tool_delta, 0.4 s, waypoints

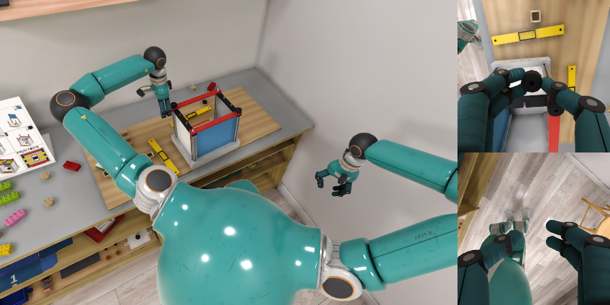R 399 736 432, 0 100 3, 93 1 -38, 31, tips 0 -25 145, 12 23 147, -12 23 147. L -201 730 749, 0 100 0, -45 0 89, 16, tips 0 16 145, 12 -18 146, -12 -16 146. Base. Camera 1001, 6 79 61, 100 -8 0

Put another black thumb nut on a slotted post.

R500500500500499500499t500501500i500499500m500499499 L436416481501500470486t500489495i500513495m500507498 B501500500
